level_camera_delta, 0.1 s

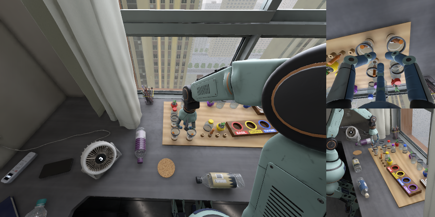R 125 541 348, 0 100 0, -73 0 68, 25, tips 0 -20 146, 18 10 146, -18 10 147. Base. Camera 691, 0 74 67, 100 0 0

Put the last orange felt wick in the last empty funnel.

R550498502500512499501t500500500i500500500m500500500
